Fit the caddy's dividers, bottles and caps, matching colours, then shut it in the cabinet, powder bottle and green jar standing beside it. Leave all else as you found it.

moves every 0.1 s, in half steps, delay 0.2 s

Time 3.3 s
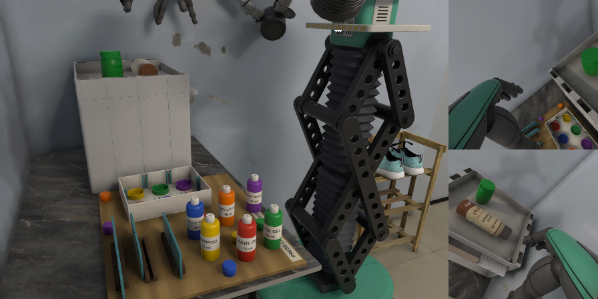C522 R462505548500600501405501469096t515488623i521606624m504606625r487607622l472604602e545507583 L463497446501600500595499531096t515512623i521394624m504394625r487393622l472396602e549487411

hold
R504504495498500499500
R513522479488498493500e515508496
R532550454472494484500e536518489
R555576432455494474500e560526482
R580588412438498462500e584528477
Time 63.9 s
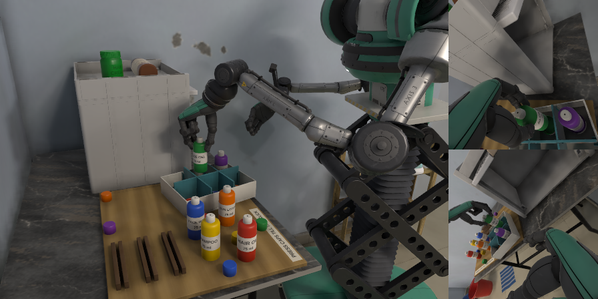C522 R535578513512520403407537496096t515488623i521606624m504606625r487607622l472604602e637554559 L485580454502600500581499441028t515474624i524431625m506431625r490457556l478458551e571558398

L501534498
L500526500
L500524500
L500514500
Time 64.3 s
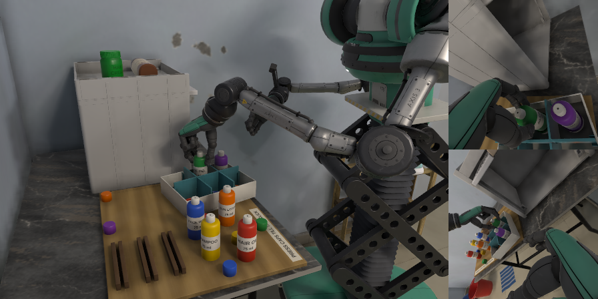C522 R535578513512520403407537496096t515488623i521606624m504606625r487607622l472604602e637554559 L485589454502600501581499441028t515474624i524431625m506431625r490457556l478458551e574560399

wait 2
L500502500t501490498i499505499m500505499
Lt500501500i500501500m500501500
Li500499500m500499500
Lt500501500i500498500m500498500
Lt500501500i500498500m500498500
Lt500502500i500497500m500497500
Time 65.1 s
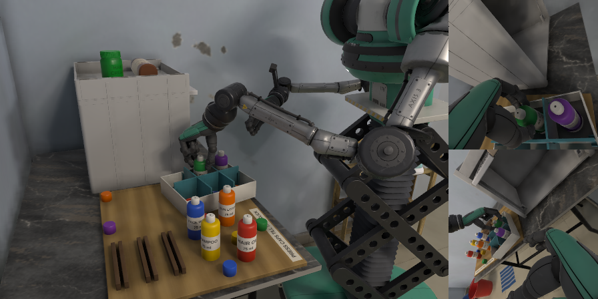C522 R535578513512520403407537496096t515488623i521606624m504606625r487607622l472604602e637554559 L485591454501600501581500441031t515476624i524430626m506430625r490457556l478458551e575561399

Lt500504500i500496500m500496500
Li500497500m500498500r500501502l500501501
Lt500503500i500499500r500503503
Lr500502506l501502505
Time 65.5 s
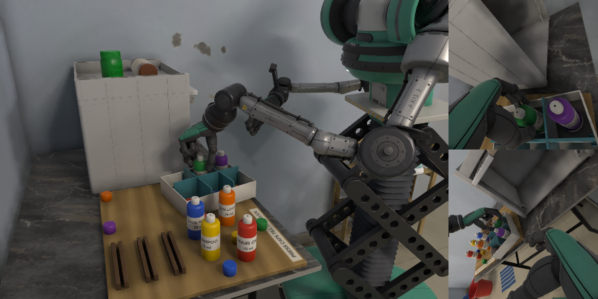C522 R535578513512520403407537496096t515488623i521606624m504606625r487607622l472604602e637554559 L485591454502600501581499441037t515478624i524426626m506426625r490457556l478458551e575561399

Lr500501505l500500504
Ll500501503
L500488500r500500502l500500502
L500466500r500500502
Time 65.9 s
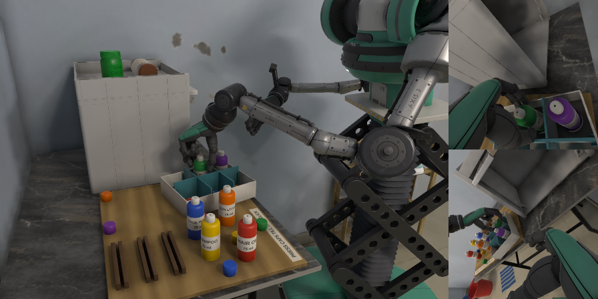C522 R535578513512520403407537496096t515488623i521606624m504606625r487607622l472604602e637554559 L485591454502600501581499441040t515481624i524425626m506425625r490459562l478460555e575561399

L504446491t500503500i500498500m500497500r500500502l501500502
L510436473r500500502
L522446447m500498500r500500502
L533472422l500500501
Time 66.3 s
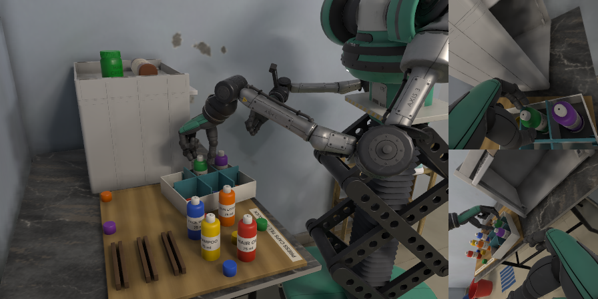C522 R535578513512520403407537496096t515488623i521606624m504606625r487607622l472604602e637554559 L486585454501600501581499441042t515481624i524425626m506425625r490459564l478460558e573560398

L538494408498500499500
L538502404
L538500404
L537500406e558486451
